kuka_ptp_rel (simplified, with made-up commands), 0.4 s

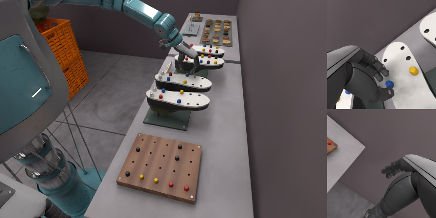R joints 29 34 -29 137 24 -107 46, 407 -197 240, 0 0 -100, 100 0 0, 96, tips 15 -12 123, 21 106 124, 4 106 125. L joints 28 76 -42 91 54 -41 38, 470 516 133, 0 0 -100, -97 -25 0, 25, tips 15 -26 125, 24 -66 126, 6 -66 125. Torso joints 402. Base. Camera 627 -218 586, -26 68 -68, 94 34 -1

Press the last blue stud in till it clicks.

R: PTP_REL {A1 -0.02, A2 0.01, A3 0.01, A4 0.06, A5 0.00, A6 -0.02, A7 0.02}
L: PTP_REL {A1 3.21, A2 -3.50, A3 0.29, A4 -4.72, A5 1.51, A6 -1.70, A7 -4.90}
L: GRIP(22.7)
